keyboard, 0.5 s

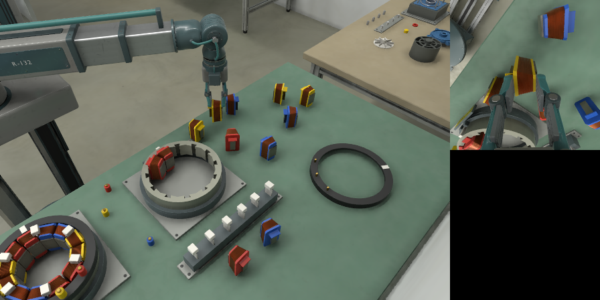R -35 662 834, 0 100 0, 100 0 -2, 29. Base. Camera 767, -1 73 69, 100 1 0

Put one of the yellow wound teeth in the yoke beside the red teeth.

> a47 r67 s75 q4 x28
